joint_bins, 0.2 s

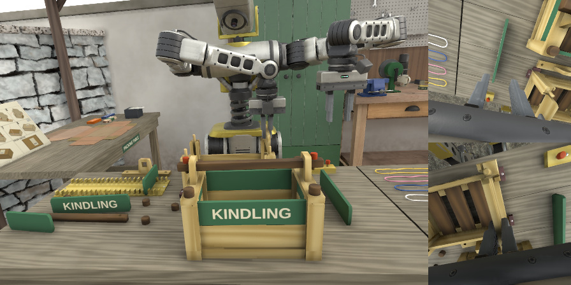R joints 101 -2 -104 105 -82 73 104, 289 82 178, -2 0 -100, 0 100 0, 8. L joints 109 57 -104 107 -80 89 -130, 424 258 258, 0 0 -100, 1 -100 0, 35. Torso joints 462. Base. Camera 1173 2 433, -95 -10 -30, -9 99 -7

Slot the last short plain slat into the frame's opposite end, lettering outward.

122 126 121 126 121 123 129 0 128 128 128 128 128 128 128 80 128 128 128 128
